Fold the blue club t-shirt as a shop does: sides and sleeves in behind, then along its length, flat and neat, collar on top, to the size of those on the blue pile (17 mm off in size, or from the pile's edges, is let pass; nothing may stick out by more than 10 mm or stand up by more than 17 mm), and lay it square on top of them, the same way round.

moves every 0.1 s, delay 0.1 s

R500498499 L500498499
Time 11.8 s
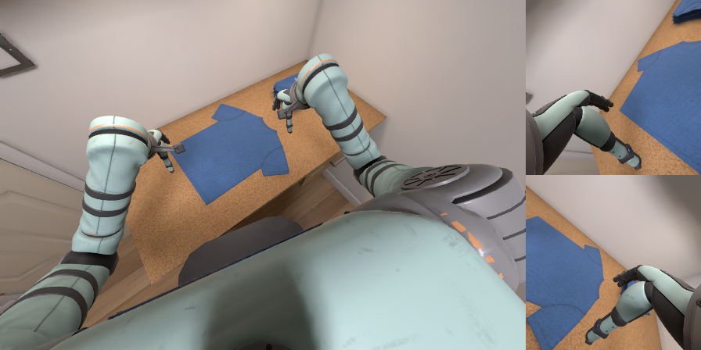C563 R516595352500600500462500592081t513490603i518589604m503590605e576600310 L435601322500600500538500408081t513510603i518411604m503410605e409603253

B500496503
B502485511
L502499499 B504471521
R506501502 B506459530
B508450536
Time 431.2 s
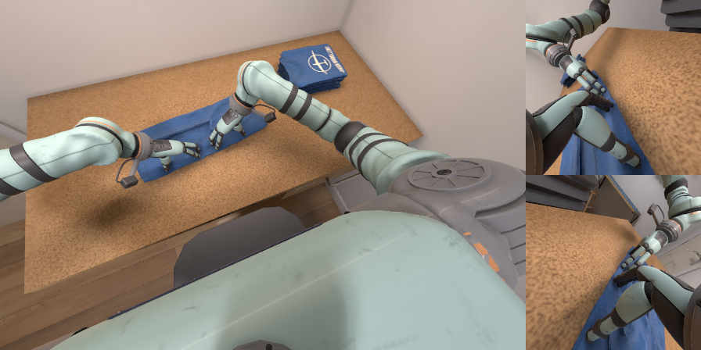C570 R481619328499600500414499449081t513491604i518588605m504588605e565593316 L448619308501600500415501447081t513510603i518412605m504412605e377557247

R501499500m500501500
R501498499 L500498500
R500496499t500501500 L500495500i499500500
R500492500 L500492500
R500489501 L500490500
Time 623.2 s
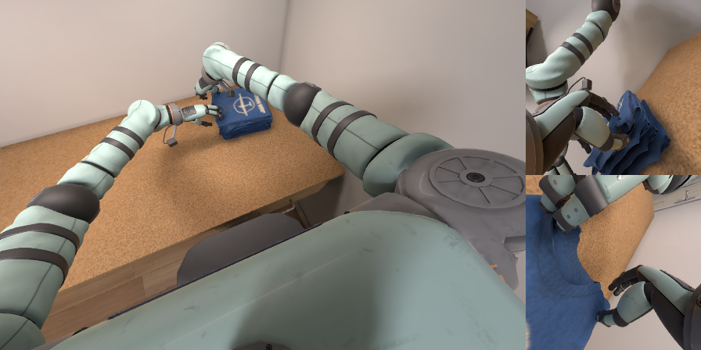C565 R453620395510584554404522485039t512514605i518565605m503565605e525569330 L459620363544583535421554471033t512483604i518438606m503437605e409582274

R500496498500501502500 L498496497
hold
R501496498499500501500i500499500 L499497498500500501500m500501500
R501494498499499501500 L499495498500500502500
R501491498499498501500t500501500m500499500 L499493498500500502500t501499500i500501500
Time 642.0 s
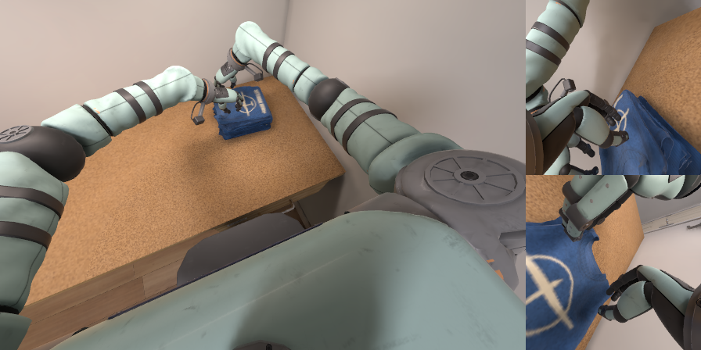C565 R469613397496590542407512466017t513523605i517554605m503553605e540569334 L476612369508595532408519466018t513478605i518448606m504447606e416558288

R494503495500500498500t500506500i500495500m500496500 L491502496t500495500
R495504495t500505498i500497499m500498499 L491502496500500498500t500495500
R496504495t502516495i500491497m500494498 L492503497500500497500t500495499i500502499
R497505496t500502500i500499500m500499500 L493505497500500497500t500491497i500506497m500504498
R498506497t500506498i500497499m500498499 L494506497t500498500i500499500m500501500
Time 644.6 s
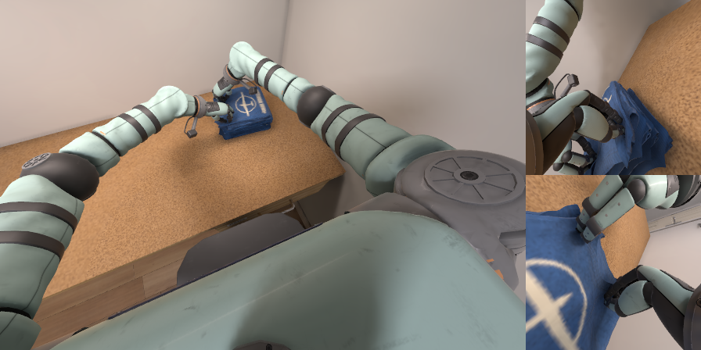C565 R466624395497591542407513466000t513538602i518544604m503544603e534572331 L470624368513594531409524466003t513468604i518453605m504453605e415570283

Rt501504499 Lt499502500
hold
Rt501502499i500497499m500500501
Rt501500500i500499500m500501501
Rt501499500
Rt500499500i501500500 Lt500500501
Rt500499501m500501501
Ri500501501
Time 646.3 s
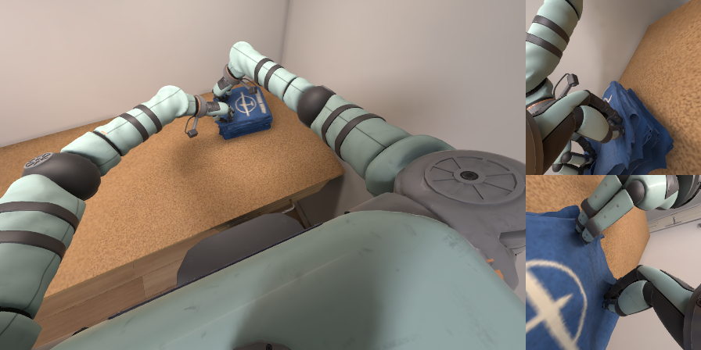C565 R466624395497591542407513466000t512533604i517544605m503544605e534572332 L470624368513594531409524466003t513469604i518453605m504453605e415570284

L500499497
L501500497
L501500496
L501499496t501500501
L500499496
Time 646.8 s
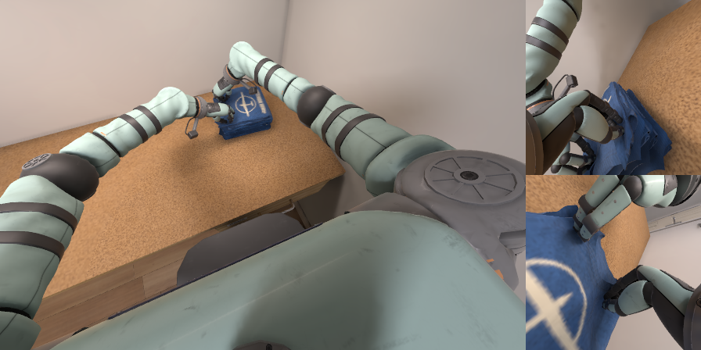C565 R466624395497591542407513466000t512533604i517544605m503544605e534572331 L470624367513594531409524466003t512469604i518453605m504453605e414570283

L500499496
L501499495
L501499495t502502500
L501499496
hold
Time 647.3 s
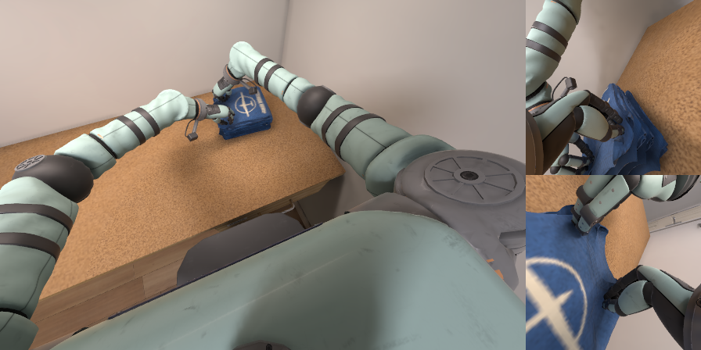C565 R466624395497591542407513466000t512533604i517544605m503544605e534572331 L470624365513594531409524466003t512468604i518453605m504453605e412570282

L500499498
Lt502502501
hold
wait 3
R502499499
R502498499
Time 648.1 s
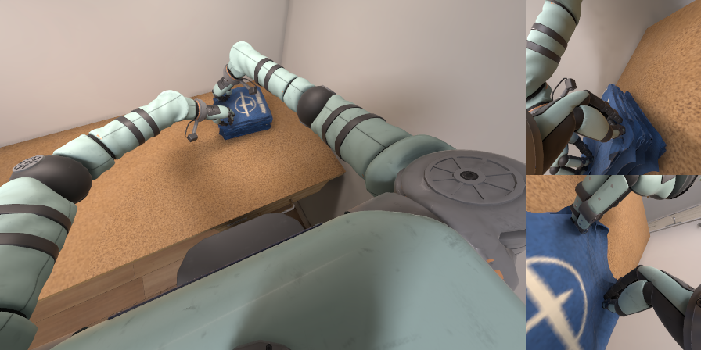C565 R466624395497591542407513466000t512533604i517544605m503544605e534572332 L470624365513594531409524466003t513469605i518453605m504453605e412570282

R501496499 L500500499
R500494498501500500500 Lt500502500
R500492498
R499491498
R497491498t500498500i500503500m500503500 L500500498t500502501
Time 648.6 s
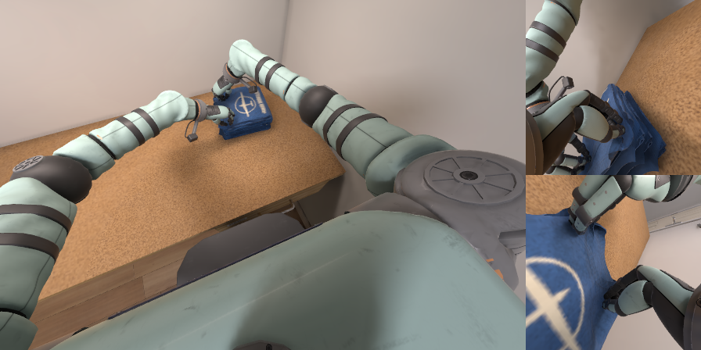C565 R466622395498590543407514466000t512533604i517545605m503544605e535572332 L470624365513594531409524466003t513468604i518453605m504453605e412570282

R496492498501500500500
R496493498
hold
R500498498 Lt501503501
hold
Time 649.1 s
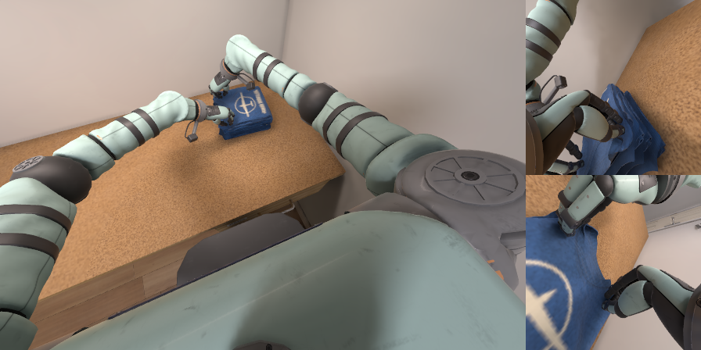C565 R464619395498590544407514466004t512531604i517548605m503547605e534571332 L470624365513594531409524466003t513468604i518453605m504453605e412570282

L500498499
hold
Lt501503501
hold
Lt500503500
hold
R500498498 L500500498t500504500
R499498498
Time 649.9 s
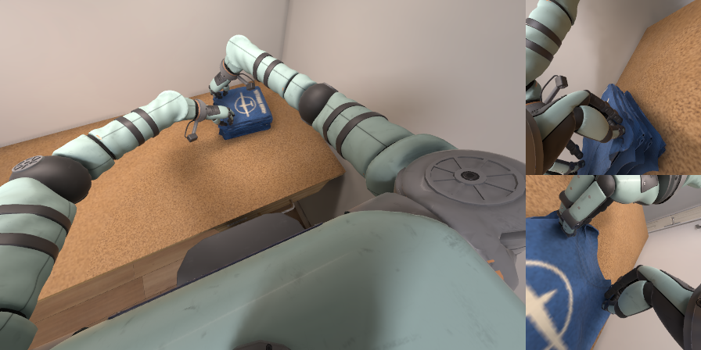C565 R464620395498590544407514466004t512531604i517548605m503547605e534571332 L470624365513594531409524466003t513469604i518453605m504453605e412570282

R497497498
R496497498 Lt500503501
R495498498501500500500 L500500499t500504501
R495499498 Lt501498499i500503499m500502499
R496500498 Lt501492498i499507498m500504499
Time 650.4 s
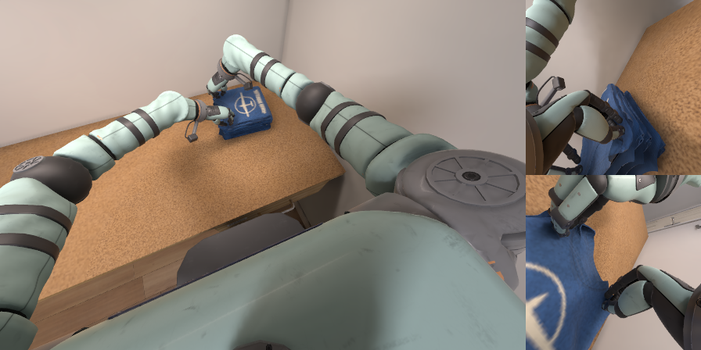C565 R462619395497590544407514466004t512531604i517548605m503547605e532570332 L470624365513594531409524466003t513469604i518453605m504453605e412570282

R496501498 L500500499t501488496i499509497m500505498
R497503498
R498504498501500501500 Lt501494498i500504498
R499504498 Lt501498500i500503499m500500501
R500504498 Lt501500501i500502500m500499501
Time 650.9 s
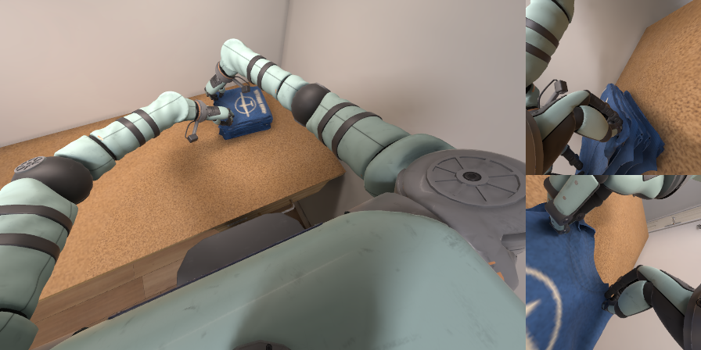C565 R460622394497589545407514466004t512531604i517548605m503547605e530570331 L470625365513594531409524466000t512463602i517457604m503457604e412570282

R500503498 Lt501501501i500501500
R500501498
R500500498 Lt501501500
Lt501502501i500501500
R500498498
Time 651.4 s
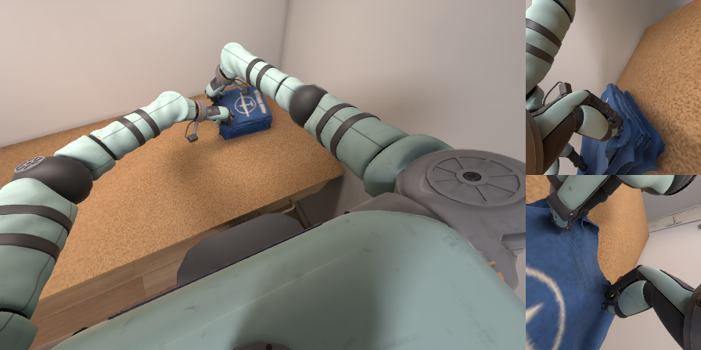C565 R459624395497589545407514466003t512531604i517547605m503547605e529570330 L470625365513594531409524466000t512464603i518456605m503456605e412570282

R499498498i501500500
Lt500502501
R499498498
R498498498
R498499497
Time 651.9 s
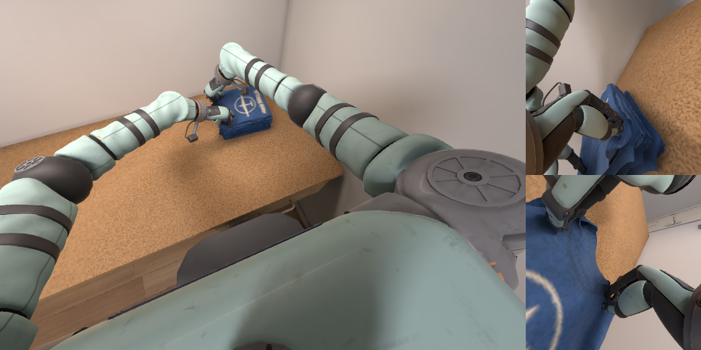C565 R458624394497589545407514466003t512531604i518547605m503547605e528570330 L470625365513594531409524466000t512464604i518456605m503456605e412570282

R499499497
R499499498i499500500
R498498498
hold
R500498498
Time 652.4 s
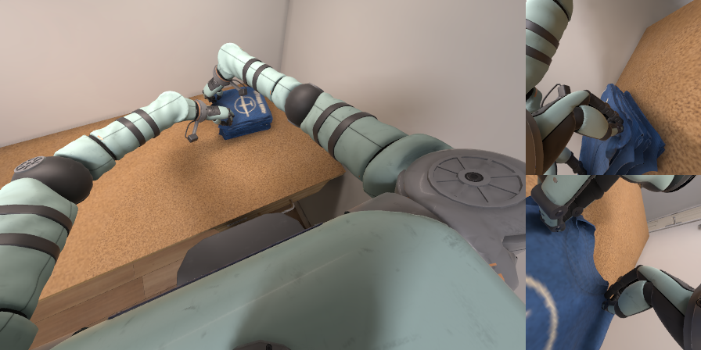C565 R457624394497589545407514466003t512531604i518547605m503547605e526569330 L470625365513594531409524466000t512464604i518456605m503456605e412570282

R500498498
hold
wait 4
R502498498
hold
hold
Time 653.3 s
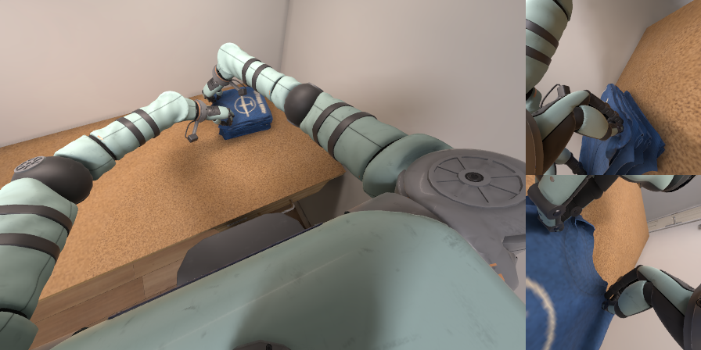C565 R457624394497589545407514466003t512531604i517547605m503547605e526569330 L470625365513594531409524466000t512464604i518456605m503456605e412570282

hold
R501497498t500499500i500502500m500502500 L500498498
R501495498t500498500 L500497498t501503501i500501500
R501492498500501500500i500502500m500502500 L500494499500500499500t501505501i500498500m500497501
R501490498500503501500t501498500i500502500m500502500 L500490499i500497500
R501487498499504501500 L499487498500500499500t500506500i500494500m500494500
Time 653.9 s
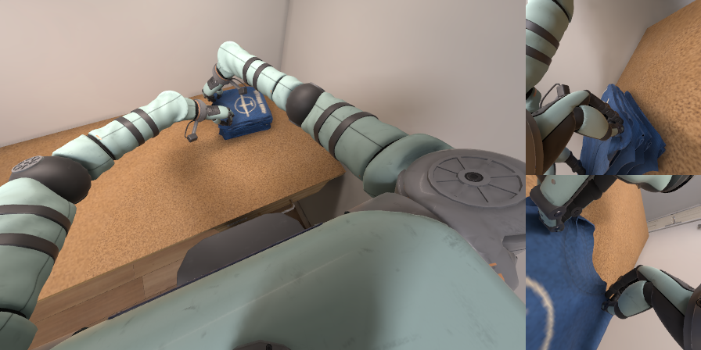C565 R457622394497589545407514467006t512530604i517549605m503549605e527569330 L470624365514594531409525466000t513466604i518455606m503455605e411570282

R502484498499504501500t500498500i500502500m500502500 L499485497499501498500t500502500i500497500m500498500
R503483498499504502500t500498500 L499483496499501498500t500503500i500496500m500496500
R504483498498504502500t500498500i500502500m500502500 L498483496500500498500
R504483498498505502500 L497484496500500497500t500503500i500497500m500497500
R505484499498505502500t500498500i500502500 L495484495
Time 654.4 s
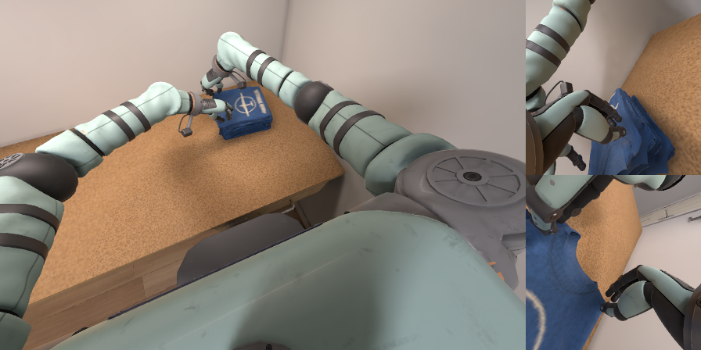C565 R458615394498590543404510474012t513527604i517551605m503552605e532569332 L470616364517594530410527467009t513471605i518450605m503450605e408567281

R506485499498505502500m500501500 L495485494499501498500t500502500i500498500m500498500
R506486498499505501500t500498500i500502500m500502500 L495486494499501497500t500502500i500498500m500498500
R507487498499505501500 L494488493t500502500m500498500
R508488499498505502500 L493489492500500498500t500502500i500498500
R508489499498504502500 L493490492499500498500i500499500m500499500
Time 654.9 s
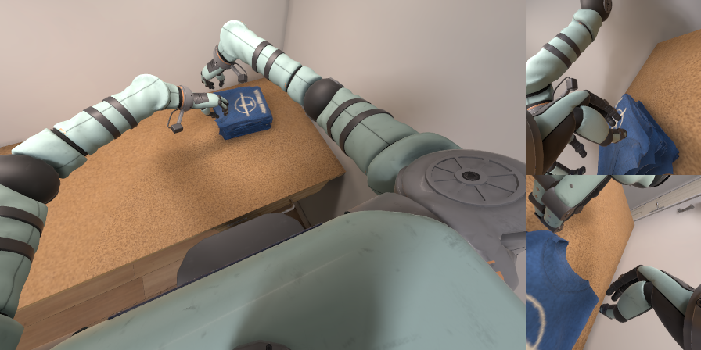C565 R461608394500591540402507483016t512525604i517554605m503554605e538569333 L467609361521593529411531467015t512475605i518447605m503447605e403564279

R508491499499504501500 L493492492499501498500
R507493499499503501500 L495493493500501498500
R505494499499502501500 L496495494
R504495499499502501500 L497496496500500499500e497497499
L498497497e499498500
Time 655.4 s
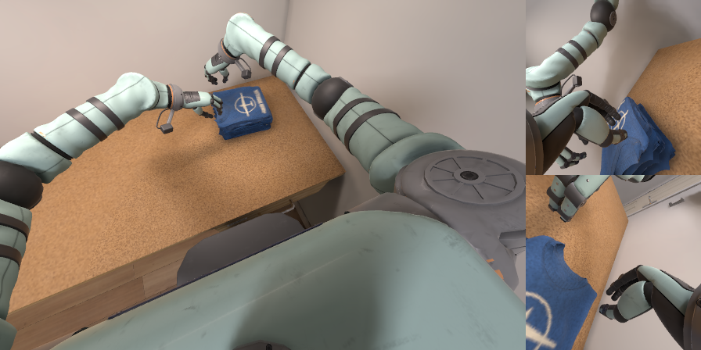C565 R465604394500593538401504490017t512525604i517554605m503554605e542569334 L463605358525593529411534468017t512476605i518446605m503446605e398564276

R501498498
R501498498
hold
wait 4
R500499499
hold
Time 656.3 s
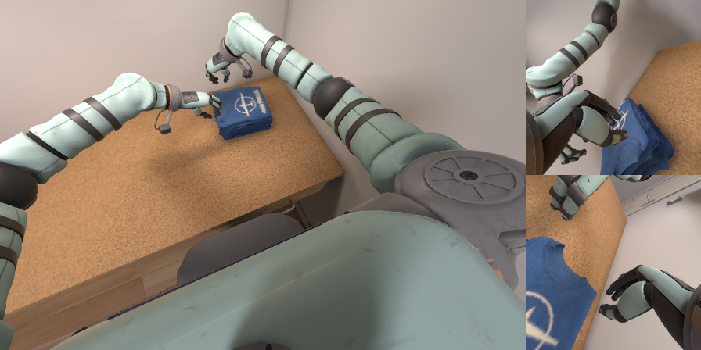C565 R466603394500593537400503491017t512525604i517554605m503554605e543569334 L463605357525592528412534468017t512476605i518446605m503446605e397563275

R500498499
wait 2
L501499498
hold
L502500497501500501500
L503501497501499502500t500499500i500501500
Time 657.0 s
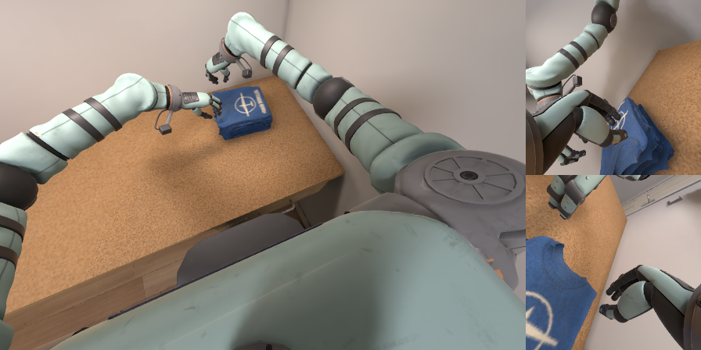C565 R465604394500593537400503491017t512525604i517554605m503554605e543569334 L463605357525592529412534468017t512476605i518446605m503446605e397563275

L504501496502499502500m500501500
L505502495503499503500t500498500i500502500m500502500
L506503495503499504500t501494498i500503499m500502499
L507504494503499504500t500498500i500502500m500502500
L508505494503499505500t501494498i500504499m500502499
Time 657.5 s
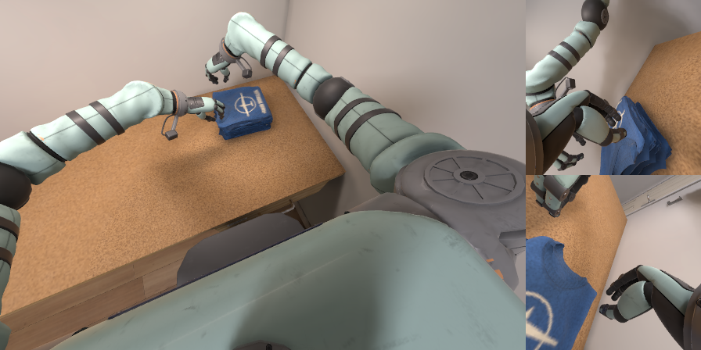C565 R465604394500593537400503491017t512525604i517554605m503554605e543569334 L465608355519592533410530467012t513472604i518448605m503448605e397562275

L508506494504499505500t500501501i500501501m500501501
L508506494504499505500t500496499i500503499m500501500
L508506493504499505500t501487496i499509497m500505499
L508506494504498505500t500501500i500501500m500501500e504489506
L508507494504498505500t500494498i500504499m500503499e505491506
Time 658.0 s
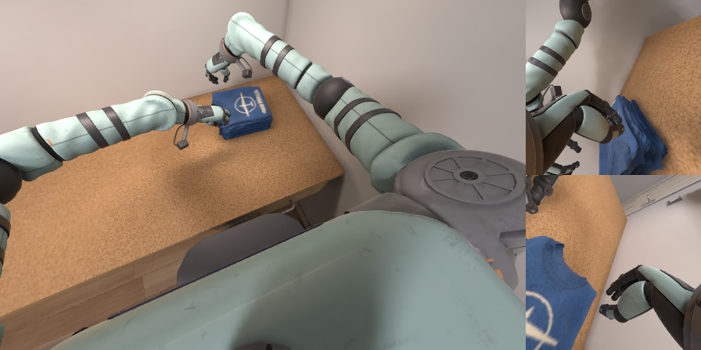C565 R465604394500593537400503491017t512525604i517554605m503554605e543569334 L469612353509591540409524467000t514464602i517455604m503451605e397557277

L508507494504499505500t499505502i501498501m500501500e505501504
L508508494504499504500t500501501i500499500e504509501
L507508495503499504500t501491497i499506498m500504499
L506508496503499504500t500499500i500501500m500500501
L506509497503499503500t501490496i500506498m500503499
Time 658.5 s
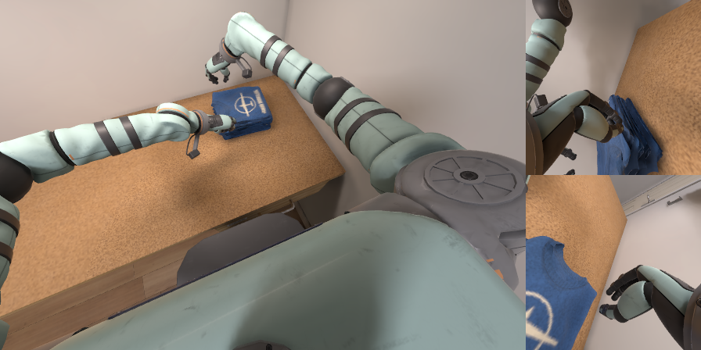C565 R465604394500593537400503491017t512525604i517554605m503554605e543569334 L473617351501589546408518466000t513464602i517455604m503454604e399559278

L506508497503499503500t500504502i501497501m500499501
L505509498502500503500t500505502i500497501m500499501
L504509500502500502500i500498501m500498501
L503509502502499502500
L501509503502499502500
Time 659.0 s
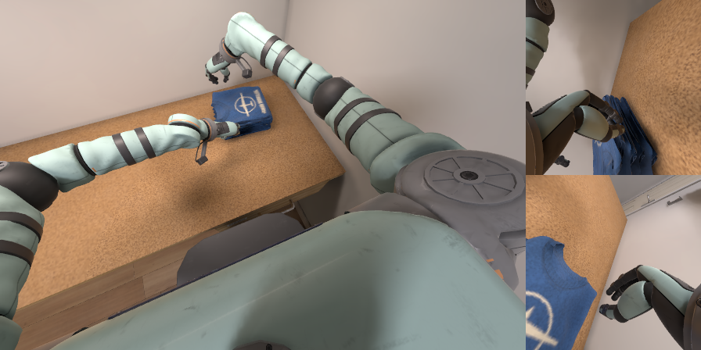C565 R465604394500593537400503491017t512525604i517554605m503554605e543569334 L475623351496587550407515466003t513468604i518453605m503453605e402567277

L500507505
L499505507501500501500
L498503507
L498501507
L497499507
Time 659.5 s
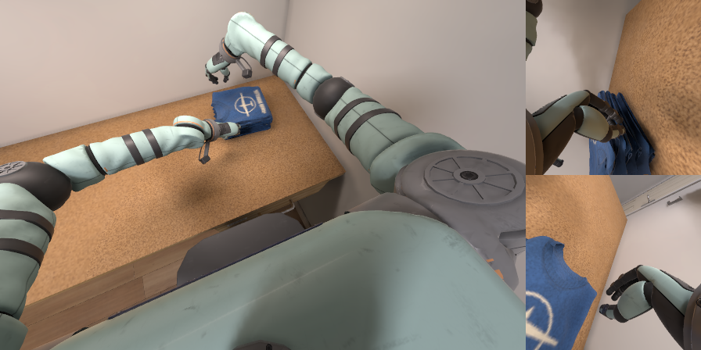C565 R465604394500593537400503491017t512525604i517554605m503554605e543569334 L474627355494586551407514466003t513468604i518453605m503453605e405569278

L497498505
L498498504
R500498498 L499497503
L499498501
hold
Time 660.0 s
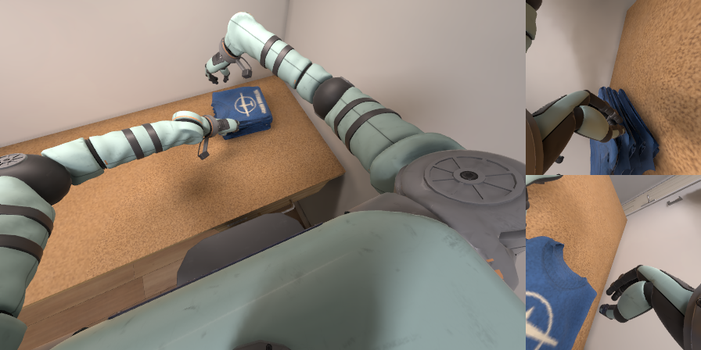C565 R465604394500593537400503491017t512525604i517554605m503554605e543569334 L473627358494586551407514466003t513468604i518453605m503453605e406566280

hold
L500498498
L500498497499500499500t500501500i500499500m500499500
L501497495499500498500
L502496493499501498500t500502500m500499500
L502495492498501497500i500499500m500499500
L501494491497501496500t500502500i500498500m500498500
